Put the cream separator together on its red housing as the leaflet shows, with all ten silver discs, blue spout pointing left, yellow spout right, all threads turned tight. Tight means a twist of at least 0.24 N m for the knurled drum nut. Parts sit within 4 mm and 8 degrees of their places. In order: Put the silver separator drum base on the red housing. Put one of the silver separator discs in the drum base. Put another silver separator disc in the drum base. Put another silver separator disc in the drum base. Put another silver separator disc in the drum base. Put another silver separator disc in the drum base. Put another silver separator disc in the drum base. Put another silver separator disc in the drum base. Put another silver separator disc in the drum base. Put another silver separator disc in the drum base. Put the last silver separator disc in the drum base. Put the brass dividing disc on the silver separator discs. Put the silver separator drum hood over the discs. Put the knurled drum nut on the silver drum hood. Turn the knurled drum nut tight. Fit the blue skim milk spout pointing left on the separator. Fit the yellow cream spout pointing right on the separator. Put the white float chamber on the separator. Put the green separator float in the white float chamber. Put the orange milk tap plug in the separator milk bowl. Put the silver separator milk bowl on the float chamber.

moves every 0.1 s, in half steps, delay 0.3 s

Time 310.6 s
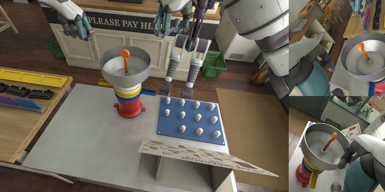C551 R438573383500600499590499456021t524529634i525586635m508555593e417526501 L524560368499600499587501548028t524475633i524408635m509446593e628575337

done
